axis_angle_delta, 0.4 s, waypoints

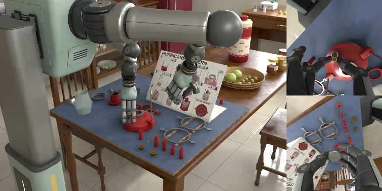R 429 -270 266, 13 35 -93, -94 35 0, 27, tips 0 -22 145, 23 20 147, 0 23 147, -23 20 147. L 397 3 105, -6 2 -100, 70 71 -3, 9, tips 0 14 144, 23 -77 145, 0 -12 146, -23 -77 145. Base. Camera -554 -956 863, 67 60 -44, 66 -75 -3

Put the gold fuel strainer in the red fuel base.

right position: 0.0 0.0 0.0; gripper: 1.2; thumb: 0.0 0.2 0.0; index: 0.0 0.0 0.0; middle: 0.0 -0.3 -0.1; ring: 0.0 0.0 0.0
left position: 0.0 0.0 -0.6; rotation: -0.86 -0.25 0.44 0.1; gripper: 0.0; thumb: 0.0 -0.8 -0.3; index: 0.0 -0.1 0.0; middle: 0.0 1.2 -0.5; ring: 0.0 0.0 0.0
base: 0.0 0.0 0.0
